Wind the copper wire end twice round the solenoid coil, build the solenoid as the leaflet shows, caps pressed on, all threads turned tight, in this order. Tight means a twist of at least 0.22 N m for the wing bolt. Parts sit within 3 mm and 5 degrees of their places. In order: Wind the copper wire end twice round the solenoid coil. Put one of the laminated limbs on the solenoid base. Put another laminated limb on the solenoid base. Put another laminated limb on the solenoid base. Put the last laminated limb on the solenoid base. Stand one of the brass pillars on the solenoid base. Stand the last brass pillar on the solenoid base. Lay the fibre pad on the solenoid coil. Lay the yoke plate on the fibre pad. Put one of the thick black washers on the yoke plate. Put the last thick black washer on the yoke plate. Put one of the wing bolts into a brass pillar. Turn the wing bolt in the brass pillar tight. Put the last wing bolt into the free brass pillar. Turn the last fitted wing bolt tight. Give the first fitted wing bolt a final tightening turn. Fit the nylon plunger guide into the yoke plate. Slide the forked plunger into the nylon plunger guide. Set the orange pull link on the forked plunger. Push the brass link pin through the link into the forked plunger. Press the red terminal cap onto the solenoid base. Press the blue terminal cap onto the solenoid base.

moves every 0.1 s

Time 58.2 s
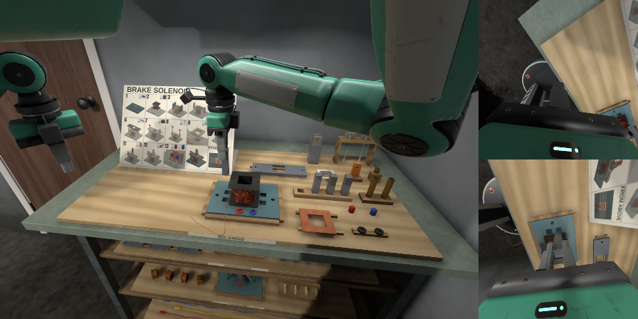C530 R490575381501600500514500599017e564526326 L399569359500600501575499566000e327527301

R501537498
R501524499
R501512499
hold
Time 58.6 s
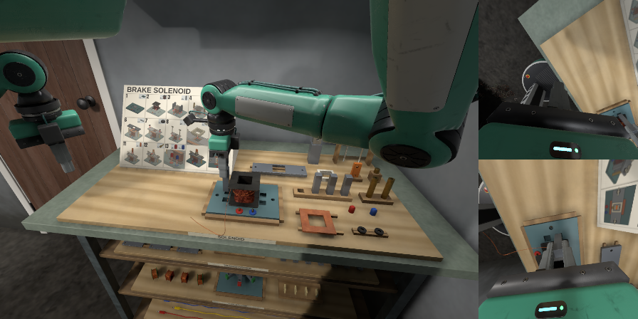C530 R490587381501600500513500599017e562528323 L399569359500600501575499566000e327527301

hold
hold
hold
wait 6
R502501500
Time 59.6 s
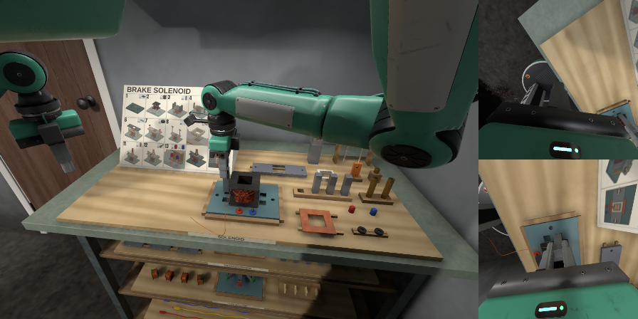C530 R490588381501600500513500599017e563528323 L399569359500600501575499566000e327527301

R503504500
R502505499
R501504499
hold
